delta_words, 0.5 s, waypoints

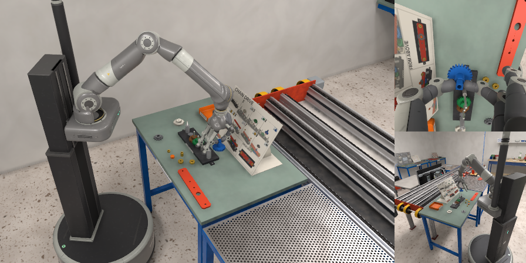R 108 1205 1515, -1 100 0, -89 -1 -46, 14, tips 0 -21 158, 30 99 175, 0 17 160, -30 103 174. Base. Camera 1352, 0 60 80, 100 0 0

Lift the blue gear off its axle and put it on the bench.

R right 34 down 91 near 40 tipright 1 close 14t500506497i500500500m500489494r500505496 B500500500
